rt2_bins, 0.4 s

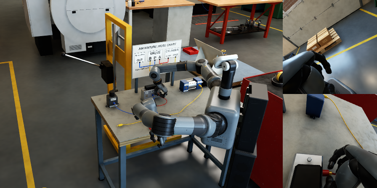R 523 -451 33, 30 -4 -95, -92 -27 -28, 6, tips 18 30 107, 25 62 109, 6 44 74, -13 40 67. L 352 200 99, 3 1 -100, 87 -49 2, 13, tips 17 -26 108, 26 -67 109, 6 -43 75, -13 -40 67. Base. Camera 56 1385 1070, 28 -83 -48, -94 -33 3

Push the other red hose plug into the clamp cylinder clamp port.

0 122 135 138 128 128 128 242 128 129 128 128 128 128 128 128 128 128 128 128 128 128 128 128 128 128 221 128 128 128 128 128 128 128 128 128 128 128 128 128 128 128
